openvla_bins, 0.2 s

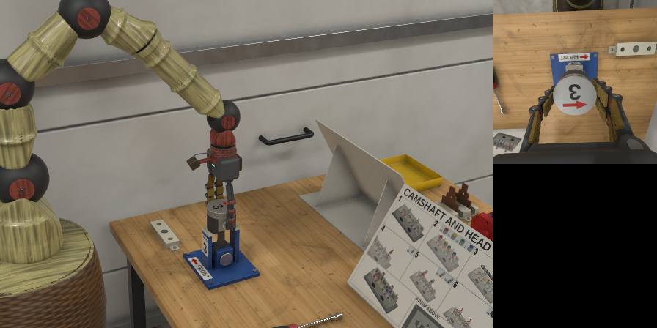R -63 133 1850, -3 90 44, -46 -40 79, 74. Base. Camera 1092, 2 -90 -44

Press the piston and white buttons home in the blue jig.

127 128 128 128 128 128 185 128 128 128
